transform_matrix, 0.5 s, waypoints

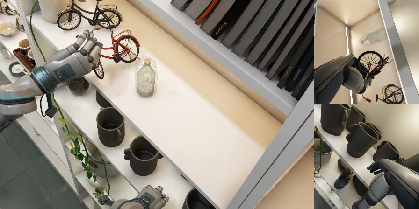R 409 -123 40, 0 0 -100, 100 0 0, 93, tips 15 -10 122, 21 103 119, 4 105 123, -13 105 119, -28 101 98. L 527 143 464, 94 32 -12, -34 81 -48, 1, tips 16 -41 120, 21 -60 122, 4 -54 121, -12 -55 120, -28 -57 108. Camera 95 -308 1098, 50 29 -82, 58 -81 7
right matrix: 0.000 1.000 0.000 0.409 1.000 0.000 0.000 -0.123 0.000 0.000 -1.000 0.040; gripper: 0.093; thumb: 0.015 -0.010 0.122; index: 0.021 0.103 0.119; middle: 0.004 0.105 0.123; ring: -0.013 0.105 0.119; little: -0.028 0.101 0.098
left matrix: 0.051 -0.338 0.940 0.527 -0.492 0.810 0.319 0.143 -0.869 -0.479 -0.125 0.464; gripper: 0.001; thumb: 0.016 -0.041 0.120; index: 0.021 -0.060 0.122; middle: 0.004 -0.054 0.121; ring: -0.012 -0.055 0.120; little: -0.028 -0.057 0.108

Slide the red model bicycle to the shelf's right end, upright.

right matrix: 0.001 1.000 0.001 0.409 1.000 -0.001 0.000 -0.123 0.000 0.001 -1.000 0.040
left matrix: 0.143 -0.314 0.939 0.528 -0.180 0.924 0.336 0.131 -0.973 -0.217 0.076 0.471; gripper: 0.000; thumb: 0.015 -0.053 0.115; index: 0.021 -0.049 0.119; middle: 0.004 -0.052 0.120; little: -0.028 -0.058 0.108
